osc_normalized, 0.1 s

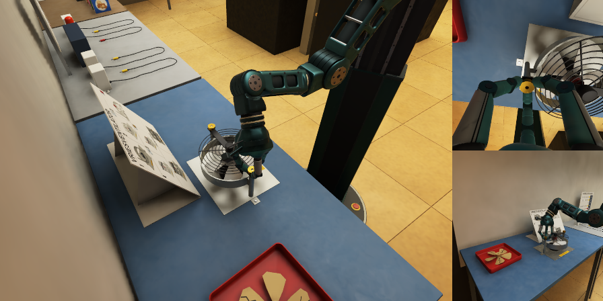R 517 -180 132, -1 0 -100, -73 -68 0, 20, tips 0 -19 153, 16 9 152, -15 8 152. Base. Camera 958 26 717, -58 -38 -72, -52 86 -4

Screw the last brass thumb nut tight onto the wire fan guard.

[0.000, 0.000, 0.000, -0.004, -0.004, -0.327, 0.94, 0.000, 0.000, 0.000, 0.000, 0.000, 0.000, 0.000, 0.000, 0.000, 0.000, 0.000, 0.000]
